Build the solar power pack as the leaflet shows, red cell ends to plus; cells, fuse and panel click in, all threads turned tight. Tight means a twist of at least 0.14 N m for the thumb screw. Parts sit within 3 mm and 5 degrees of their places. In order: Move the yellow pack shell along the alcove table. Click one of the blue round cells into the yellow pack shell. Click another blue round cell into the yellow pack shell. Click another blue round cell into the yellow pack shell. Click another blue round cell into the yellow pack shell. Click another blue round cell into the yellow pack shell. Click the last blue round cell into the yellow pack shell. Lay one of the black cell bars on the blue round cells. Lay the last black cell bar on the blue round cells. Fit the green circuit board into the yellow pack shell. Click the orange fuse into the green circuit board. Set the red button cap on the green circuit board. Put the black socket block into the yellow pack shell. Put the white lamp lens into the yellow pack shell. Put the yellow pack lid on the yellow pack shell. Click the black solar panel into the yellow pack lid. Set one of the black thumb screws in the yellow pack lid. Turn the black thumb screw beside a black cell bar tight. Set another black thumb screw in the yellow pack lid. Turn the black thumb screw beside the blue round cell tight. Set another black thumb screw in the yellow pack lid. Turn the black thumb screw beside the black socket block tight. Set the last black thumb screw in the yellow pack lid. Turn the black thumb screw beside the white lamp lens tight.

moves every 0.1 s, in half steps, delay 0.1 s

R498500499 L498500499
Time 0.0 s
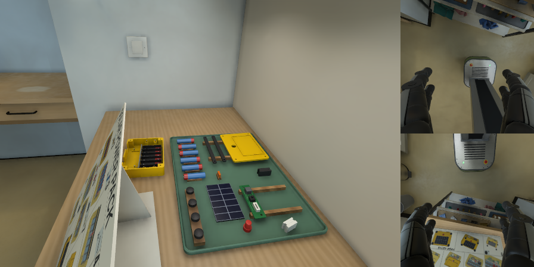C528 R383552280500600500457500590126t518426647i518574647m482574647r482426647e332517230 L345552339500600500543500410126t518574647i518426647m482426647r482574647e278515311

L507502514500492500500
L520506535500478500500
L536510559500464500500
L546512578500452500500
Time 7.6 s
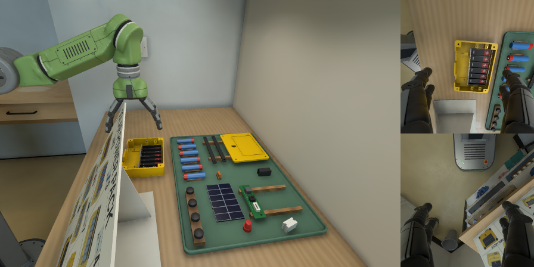C528 R387552285500600500555500584126t518426647i518574647m482574647r482426647e317517302 L452573404500600500598500520126t518574647i518426647m482426647r482574647e380531390

L499510494
L503522488
L503526486
L503522486
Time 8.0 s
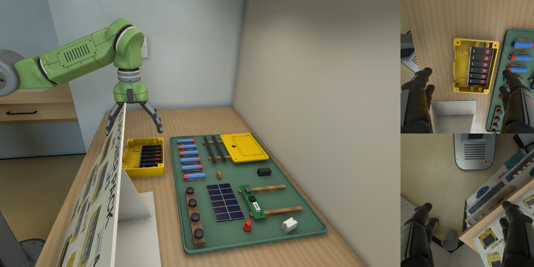C528 R387552285500600500555500584126t518426647i518574647m482574647r482426647e317517302 L453576402500600500598500520126t518574647i518426647m482426647r482574647e380533389

L502516490
L501510494
hold
hold
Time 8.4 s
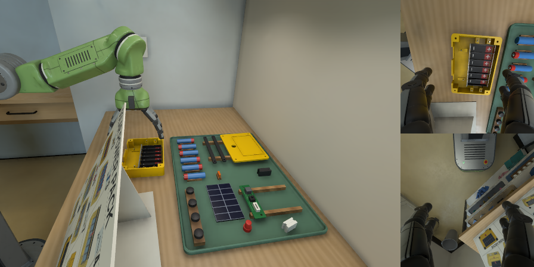C528 R387552285500600500555500584126t518426647i518574647m482574647r482426647e317517302 L454579401500600500598500520126t518574647i518426647m482426647r482574647e380534389

hold
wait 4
L502510500502502500500
L508524502502504500500
L514536503500506500500
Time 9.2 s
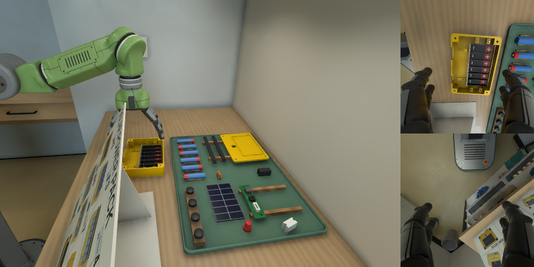C528 R387552285500600500555500584126t518426647i518574647m482574647r482426647e317517302 L454580401500600500598500519126t518574647i518426647m482426647r482574647e380535389

L516544504500506500500
L514544503500506500500
L508542502
L503534503
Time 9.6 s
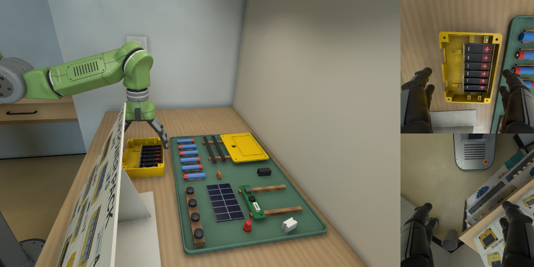C528 R387552285500600500555500584126t518426647i518574647m482574647r482426647e317517302 L457588401499600500599501516126t518574647i518426647m482426647r482574647e383537389

L498526502
L498518500
L496516499500500498500
L498510500
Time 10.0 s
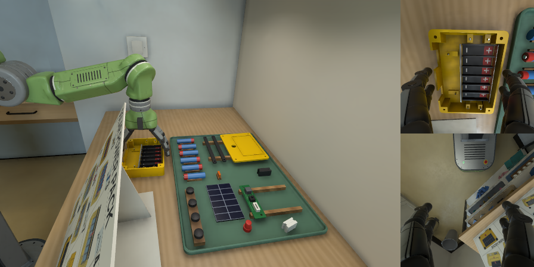C528 R387552285500600500555500584126t518426647i518574647m482574647r482426647e317517302 L458595402499600500599501515126t518574647i518426647m482426647r482574647e383539389

hold
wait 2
Lt500497500i500503500m500503500r500497500
Lt500495500i500505500m500505500r500495500
Lt500495500i500505500m500505500r500495500
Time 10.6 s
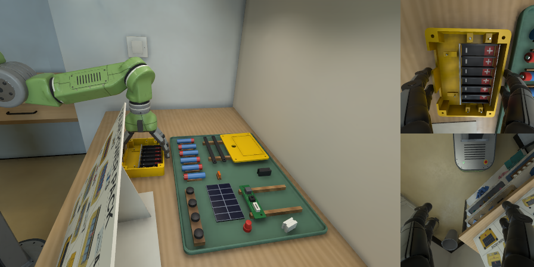C528 R387552285500600500555500584126t518426647i518574647m482574647r482426647e317517302 L458597402500600500599500514126t518572647i518428647m482428647r482572647e382540389

Lt500496500i500502500m500505500r500495500
Lt500493503i500512504m500512504r500487504
Lt500475505i500540505m500539505r500461505
Lt500457502i500565497m500565497r500436497
Lt500452501i500572493m500572493r500429493
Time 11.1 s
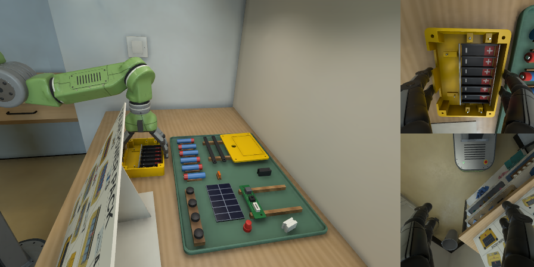C528 R387552285500600500555500584126t518426647i518574647m482574647r482426647e317517302 L458597402500600500599500515121t518568647i518431647m482431647r482568647e382540389

L498498500t500453500
L498494500i500571492
L498486500t500453500
L498474500m500571492
L498466502
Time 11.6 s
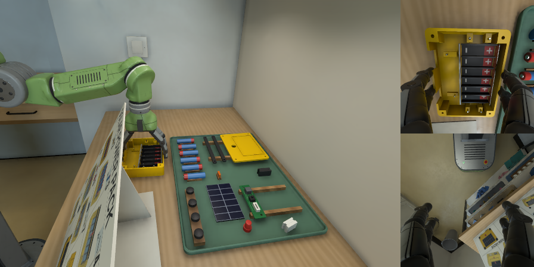C528 R387552285500600500555500584126t518426647i518574647m482574647r482426647e317517302 L458596401500600500599500514119t518567648i518432647m482432647r482567647e382539389

L498466502
L498472500
L498480500
L498488500
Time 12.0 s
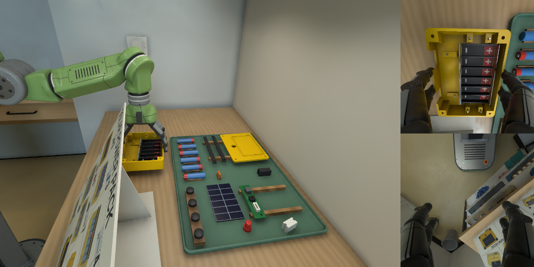C528 R387552285500600500555500584126t518426647i518574647m482574647r482426647e317517302 L458590402500600500599500515119t518567648i518432647m482432647r482567647e383538389

L498492500
hold
hold
hold
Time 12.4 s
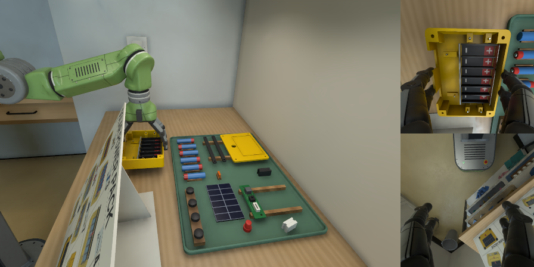C528 R387552285500600500555500584126t518426647i518574647m482574647r482426647e317517302 L458589402500600500599500514119t518567648i518432647m482432647r482567647e383537389

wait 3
L494498517
L490498535
L486500554500498500500
L483500564500496500500
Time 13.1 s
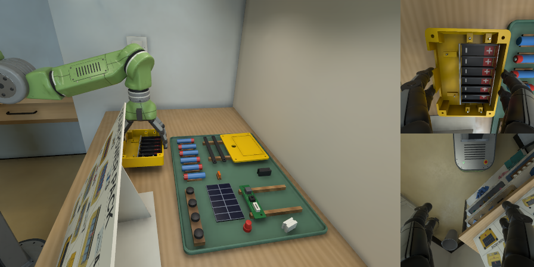C528 R387552285500600500555500584126t518426647i518574647m482574647r482426647e317517302 L458589404500600500599500514119t518567648i518432647m482432647r482567647e383537390

L484498568
L485498566502498498500
L486504560502498498500
L486512550
